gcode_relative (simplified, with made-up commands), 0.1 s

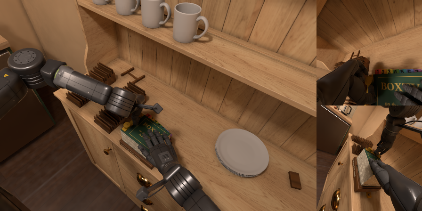R 392 -148 65, 18 21 -96, 59 76 28, 30, tips 56 104 74, 27 143 97, 4 154 102, -18 145 97, -40 123 85. L 498 -6 110, 1 0 -100, -94 -35 0, 19, tips 17 -23 107, 17 -71 108, 7 -43 74, -10 -40 66, -21 -39 60. Base. Camera 120 -296 726, 57 31 -76, 51 -86 3

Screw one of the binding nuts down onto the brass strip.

T1 G91 G1 X0.0 Y0.0 Z0.0 A0.0 B0.0 C0.0 S15.0
T2 G91 G1 X0.0 Y0.0 Z0.0 A-0.1 B-0.1 C11.2 S18.9
